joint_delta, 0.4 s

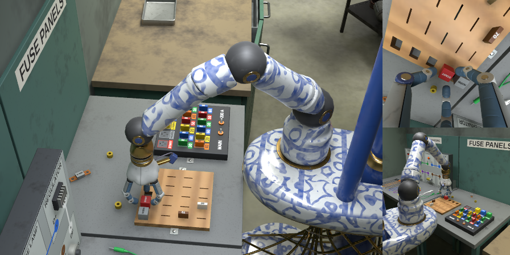R joints -44 41 -23 99 22 45 -86, 488 223 54, -1 0 -100, -12 99 0, 43, tips 0 -29 147, 25 15 147, -25 15 147. Torso joints 518. Base. Camera 181 1155 1212, 14 -72 -68, -98 -20 1

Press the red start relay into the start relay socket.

R505515509503504480495488t500505500i496497500m505497500 B500500500
